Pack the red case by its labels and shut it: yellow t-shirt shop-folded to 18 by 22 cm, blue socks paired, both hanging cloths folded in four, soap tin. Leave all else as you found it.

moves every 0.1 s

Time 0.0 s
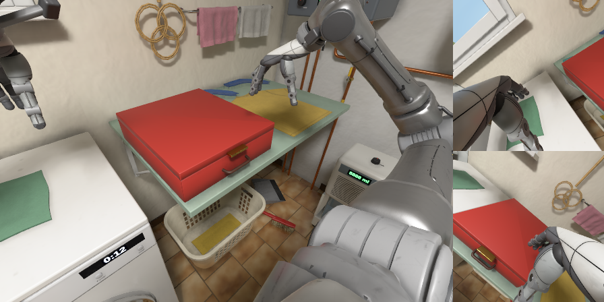C537 R532554384500600500426500567104t509490633i525612635m507613635r489613631e610560335 L410542339500600500574500433104t509510633i525388635m506387635r489387631e388506245 E452537

R500499498 L500499498
E490500
E465500
E432501
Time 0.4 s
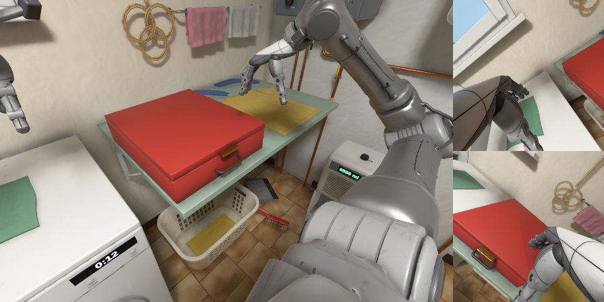C537 R520554386500600500421500561104t509490633i525612635m507613635r489613631e601560343 L402542332500600500579500439104t509510633i525388635m506387635r489387631e387506237 E447537

E403501
E388501
E392501
E415501
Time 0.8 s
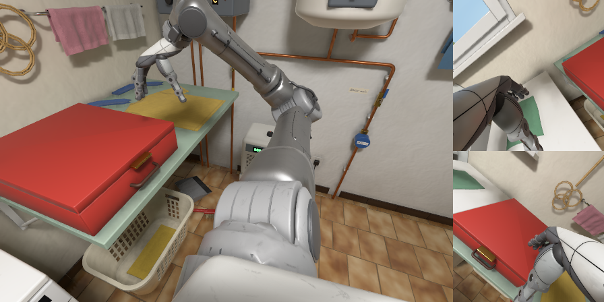C537 R449554379500600500402500521104t509490633i525612635m507613635r489613631e540560375 L366542279500600500598500479104t509510633i525388635m506387635r489387631e393506187 E421537

E448501
hold
hold
hold
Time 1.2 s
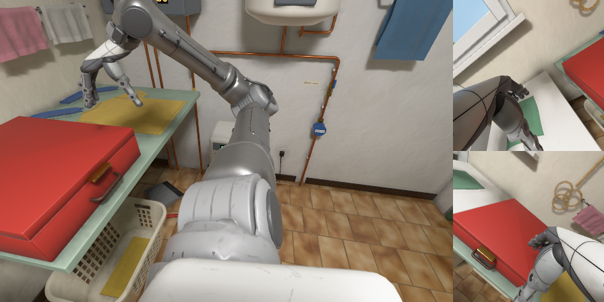C537 R430554371500600500400500508104t509490633i525612635m507613635r489613631e521560379 L360542261500600500600500492104t509510633i525388635m507387635r489387631e399506173 E414537

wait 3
E503500
E516499
E538497
E565495
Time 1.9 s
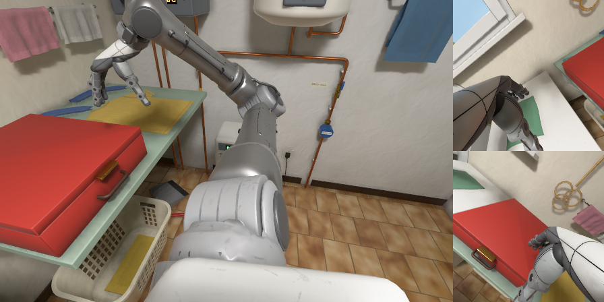C537 R438554375500600500401500514104t509490633i525612635m507613635r489613631e530560378 L362542269500600500599500486104t509510633i525388635m506387635r489387631e396506179 E417537

E594493
E620491
E641489
E657488
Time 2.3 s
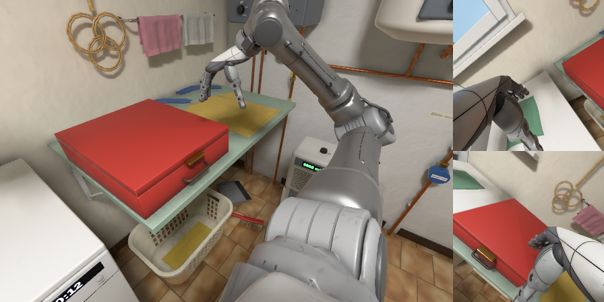C535 R511554386500600500417500556104t509490633i525612635m507613635r489613631e594561348 L396543325500600500583500444104t509510633i525388635m506387635r489387631e386507230 E444535

E668487
E673487
E671487
E663488
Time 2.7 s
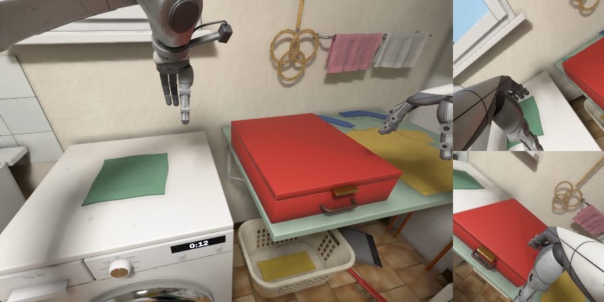C532 R615556337500600500476500597104t509490633i525612635m507613635r489613631e651562254 L489544369500600500524500403104t509510633i525388635m506387635r489387631e418508304 E486532

E648489
E628490
E604492
E576494
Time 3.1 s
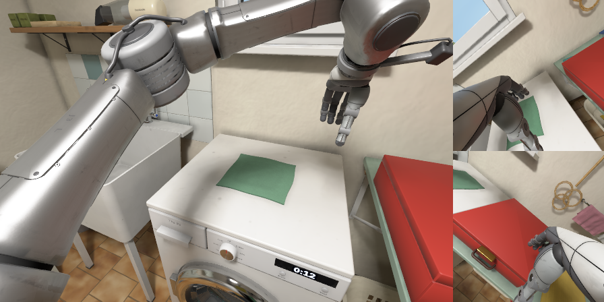C529 R658557254500600500534500594104t509490633i525612635m507613635r489613631e642563164 L570545350500600500466500406104t509510633i525388635m506387635r489387631e475510336 E519529

E546497
hold
hold
hold
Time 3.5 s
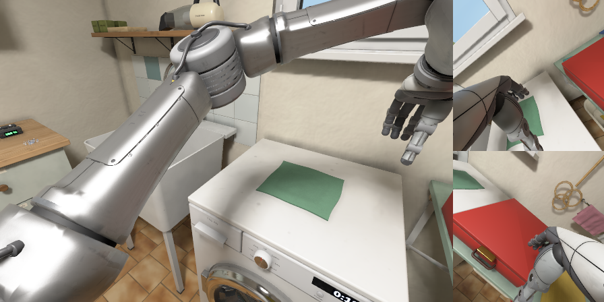C529 R660557229500600500548500587104t509490633i525612635m507613635r489613631e630564142 L589545338500600500451500413104t509510633i525388635m506387635r489387631e493510338 E529529

hold
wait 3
R499496499 L499497499
R499492499e500493500 L499493499e502495499
R498488500e500488500 L498488499e502489500
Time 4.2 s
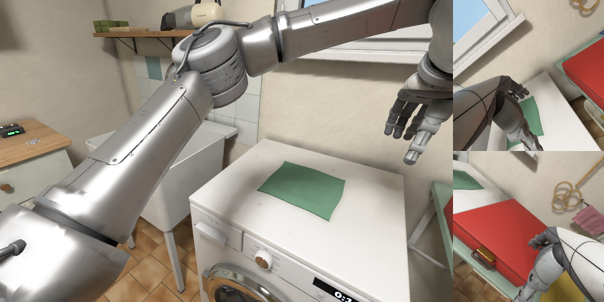C529 R661557228500600500549500587104t509490633i525612635m507613635r489613631e630563142 L589545337500600500451500413104t509510633i525388635m506387635r489387631e494510338 E529529

R498483500e500483500 L498483500e501484500
R498479499e500480500 L498480500e502482500
R498475499e501477501 L498476500e502479499
R498472500e502475502 L498472499e502477498
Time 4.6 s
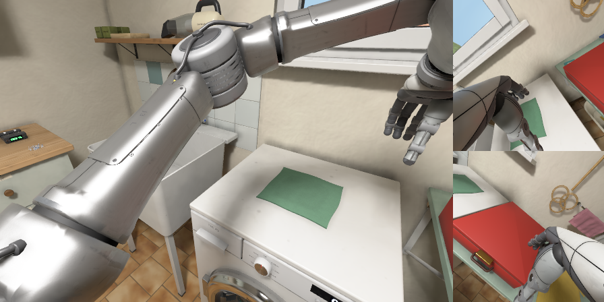C529 R660556228500600500549500587104t509490633i525612635m507613635r489613631e630563142 L589545337500600500451500413104t509510633i525388635m506387635r489387631e493510338 E529529

R499475500e501476501 L498474499e502479498
R499479499e500480500 L498479499e502481499
R498480499e500481500 L499480500e502482500
R498479500e500479500 L499479500e502481500
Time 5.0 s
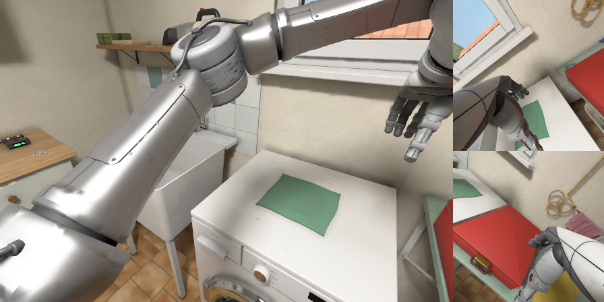C529 R660555228500600500549500587104t509490633i525612635m507613635r489613631e630563143 L589544337500600500451500413104t509510633i525388635m506387635r489387631e493509338 E529529

R498478500e500478500 L498478500e502480499
R498478499e500479501 L498479499e502481499
R498479499e500481501 L498480499e502482500
R499478500e500479500 L498479499e502480500
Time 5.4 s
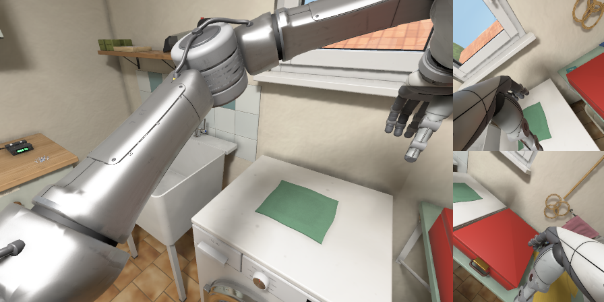C529 R660555228500600500549500587104t509490633i525612635m507613635r489613631e630563143 L589544337500600500451500413104t509510633i525388635m506387635r489387631e493509338 E529529

R499477500e500477500 L498477500e502479499
R498478499e500479500 L498478500e502480499
R498480499e500481500 L498480499e502482500
R498479500e500479500 L498479499e503481500
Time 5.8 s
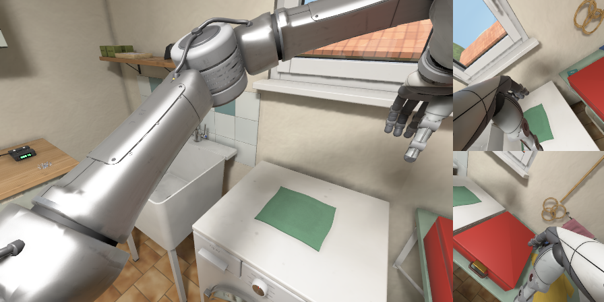C529 R660555228500600500549500587104t509490633i525612635m507613635r489613631e630563143 L589544337500600500451500413104t509510633i525388635m506387635r489387631e493509338 E529529

R498478500e500478500 L499478499e503479499
R498476499e500477501 L498476500e502478499
R498477499e500477500 L498477500e502479499
R498478499e500479500 L498479499e502481500
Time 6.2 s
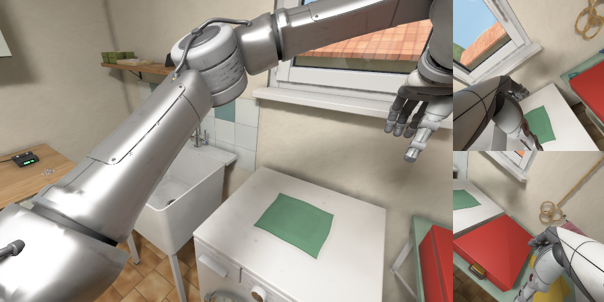C529 R660556228500600500549500587104t509490633i525612635m507613635r489613631e630563142 L589544337500600500451500413104t509510633i525388635m507387635r489387631e493509338 E529529

R498477500e501478501 L498478499e503480499
R498478500e500478501 L498478500e502480499
R498479499e500479500 L498479500e502481499
R498480499e500480500 L498480499e503482500
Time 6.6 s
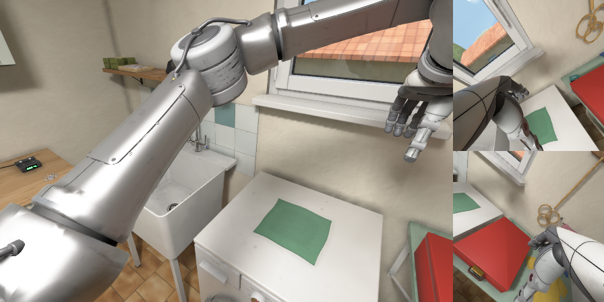C529 R660555228500600500549500587104t509490633i525612635m507613635r489613631e630562142 L589544337500600500451500413104t509510633i525388635m506387635r489387631e493509338 E529529

R498481499e500480500 L498481499e503481500
R498484500e499482499 L498484499e502482501
R498488500e499487499 L498488499e502488501
R498493499 L498493500
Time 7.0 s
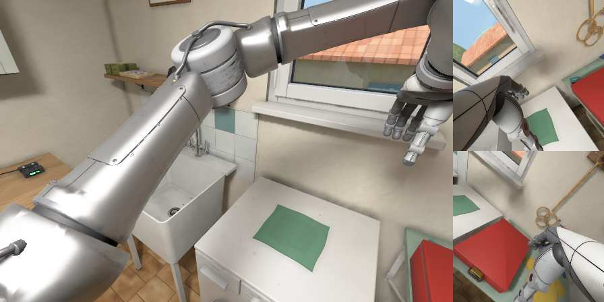C529 R660558228500600500549500587104t509490633i525612635m507613635r489613631e630564142 L589546337500600500451500413104t509510633i525388635m506387635r489387631e493510338 E529529

R499497499
hold
hold
hold
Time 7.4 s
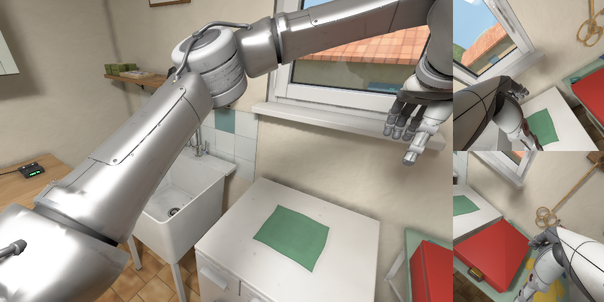C529 R660557228500600500549500587104t509490633i525612635m507613635r489613631e630564142 L589545337500600500451500413104t509510633i525388635m506387635r489387631e493510338 E529529

E498500
E486500
L498499499 E463501
E433502
